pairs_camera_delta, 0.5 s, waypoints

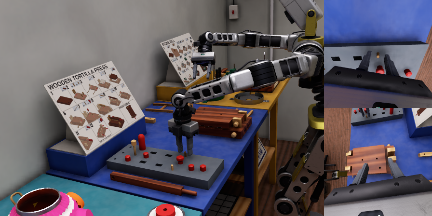R 189 -153 1640, -16 93 -32, -93 -4 36, 56. L 88 162 1294, 9 94 33, 72 16 -67, 38. Base. Camera 643, -9 -94 -33

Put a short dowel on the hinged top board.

R: position x=+0 y=+0 z=+0 | L: position x=+1 y=+6 z=+2 rotation rx=+0.1 ry=-0.2 rz=+0.4 grip=-38 | base forward=+0 left=+0 turn_left=+0.0
